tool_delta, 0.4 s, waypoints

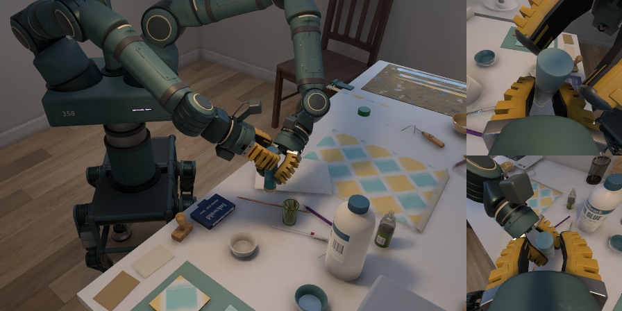R 74 519 703, 80 58 15, 18 0 -98, 47. L 83 583 703, -54 53 -65, -77 0 64, 25. Camera 731, 0 60 80, 100 1 0

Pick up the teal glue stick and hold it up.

R504500513500500500460 L500500500500500500481
